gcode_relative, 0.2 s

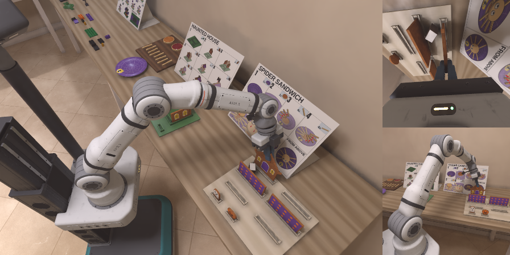R 714 28 130, 19 -32 -93, 86 52 0, 6. Base. Camera 433 -427 912, -1 62 -78, 100 -5 -5

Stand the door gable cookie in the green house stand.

G91 G1 X0.0 Y0.0 Z11.9 A0.0 B0.0 C0.0 S0.1
